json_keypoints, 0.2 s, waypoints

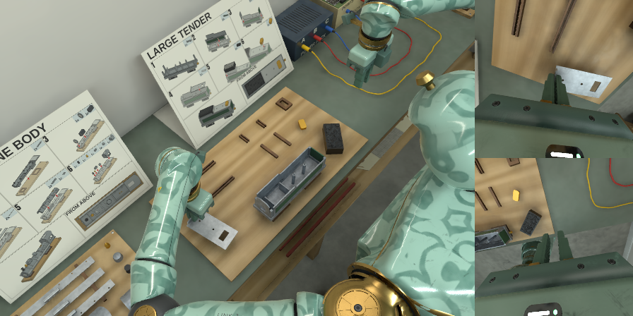R 416 -279 178, 0 1 -100, 2 -100 -1, 16. L 500 234 53, 0 0 -100, -98 -21 0, 2. Base. Camera 88 438 948, 42 -36 -83, -71 -71 -4
{"right": {"points": [416.1, -279.3, 298.2, 415.3, -260.5, 178.3, 416.0, -296.8, 178.2]}, "left": {"points": [499.4, 234.1, 173.5, 488.7, 231.6, 53.5, 510.4, 236.2, 53.5]}, "base": [0.0, 0.0, 0.000]}

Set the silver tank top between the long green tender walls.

{"right": {"points": [415.9, -279.4, 298.3, 415.1, -260.6, 178.4, 415.8, -296.9, 178.2]}, "left": {"points": [494.8, 225.3, 219.3, 485.2, 222.5, 99.3, 504.8, 227.8, 99.4]}}
